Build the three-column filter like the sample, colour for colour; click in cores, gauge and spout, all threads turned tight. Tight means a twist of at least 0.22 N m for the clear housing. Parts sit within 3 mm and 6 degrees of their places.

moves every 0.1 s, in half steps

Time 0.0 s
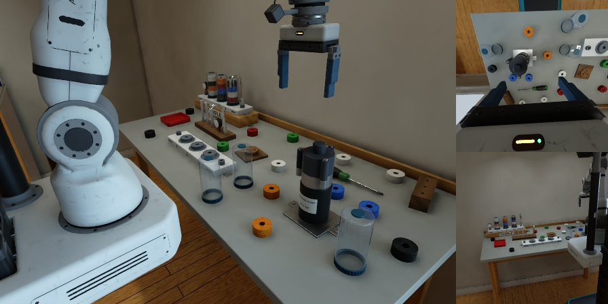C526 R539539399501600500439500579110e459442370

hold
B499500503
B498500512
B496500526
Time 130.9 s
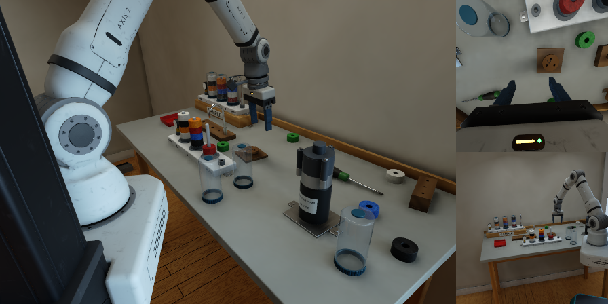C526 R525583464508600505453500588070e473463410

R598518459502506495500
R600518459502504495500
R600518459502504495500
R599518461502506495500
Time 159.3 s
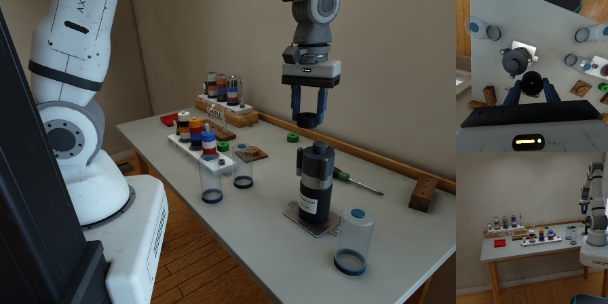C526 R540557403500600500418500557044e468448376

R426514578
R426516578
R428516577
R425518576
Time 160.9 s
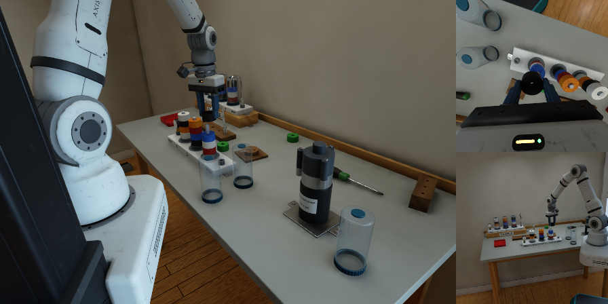C526 R479574467500600499418501558044e450451405

R483516521
R492508510
hold
R500500500
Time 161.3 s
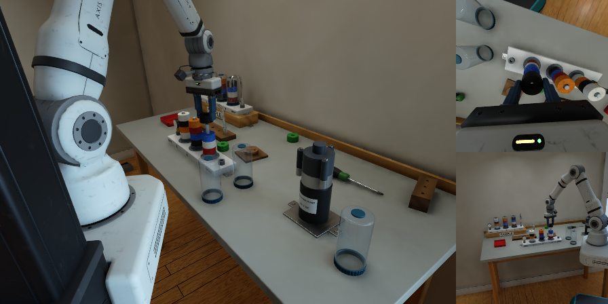C526 R477575469500600500418500558044e450453408

hold
hold
hold
R500510500
R499520498
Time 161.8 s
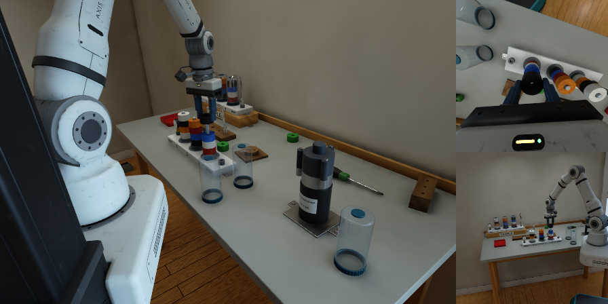C526 R478577469500600500418500558044e450453408

R500528500
R502532499
R501536497
R500532500
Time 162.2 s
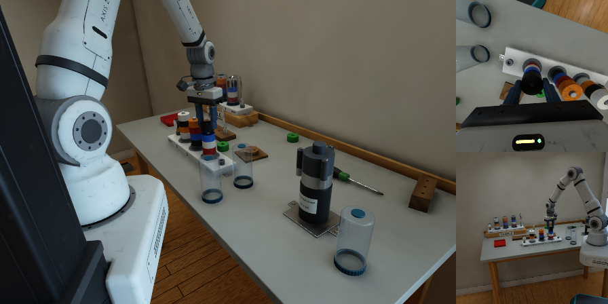C526 R478584469500600500418500558044e452456412

R500518500
R500506500
hold
hold
R500498500500500500510
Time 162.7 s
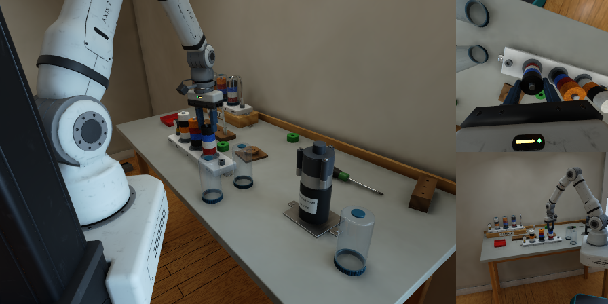C526 R478585469500600500418500558044e452457413

R500498500500500500508
hold
hold
R500496500500500500478
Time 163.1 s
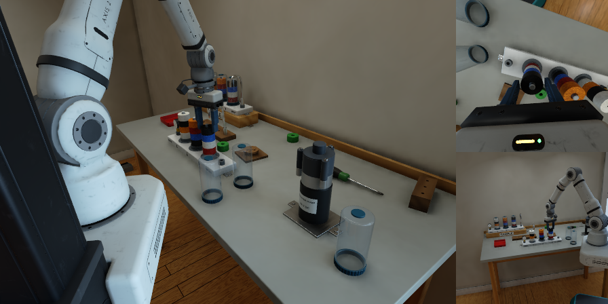C526 R478585469500600500418500558052e452457413

R502468504
R504442514500502500500
R511446548500510500500
R520466586500518500500
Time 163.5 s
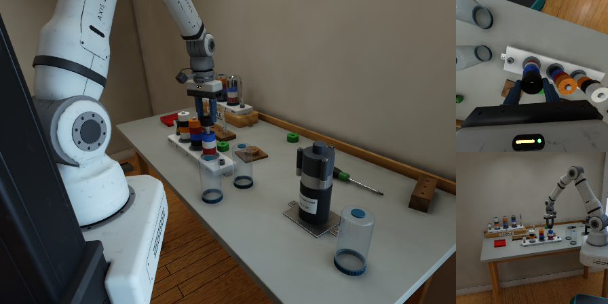C526 R478576472500600500420500560044e451455411

R524486606500522500500
R523494604502524499500
R523494602502524499500
R523498604500524500500
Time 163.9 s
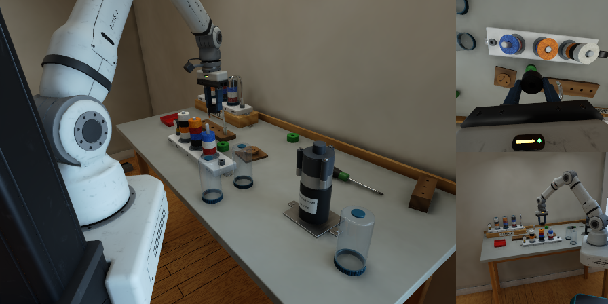C526 R483574495500600499431500573043e454464423

R523500604500522500500
R523498597502522499500
R518496578502518499500
R512498556502512499500
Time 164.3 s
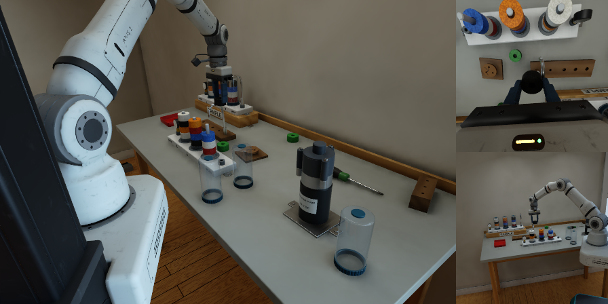C526 R488574515500600499444501583043e457478436

R508498532502508499500
R505498515
hold
hold
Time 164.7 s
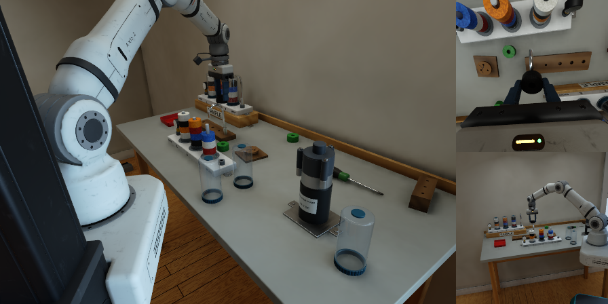C526 R489574519500600500447500585043e458482438

R500500500
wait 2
R499524498
R499550498
R499570498
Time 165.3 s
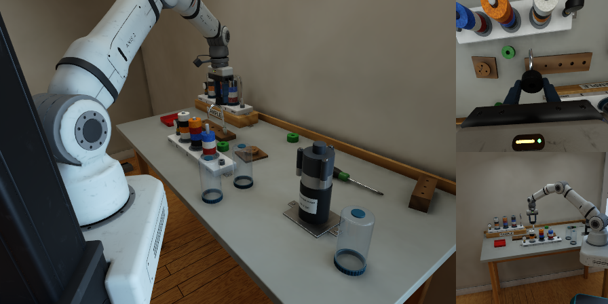C526 R489577519499600500447500585044e459483439

R502582499
R498566496
R498552496
R499534498
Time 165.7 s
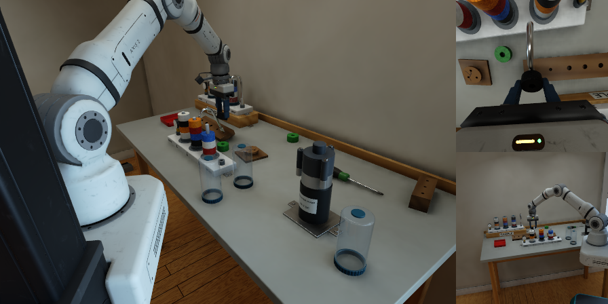C526 R489592519500600500447500585043e460489443

hold
hold
hold
hold
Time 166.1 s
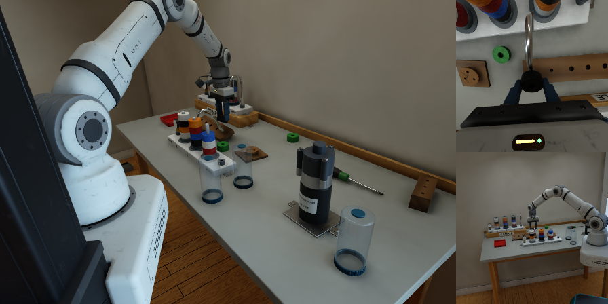C526 R489593519500600500447500585043e460490443

hold
hold
hold
hold
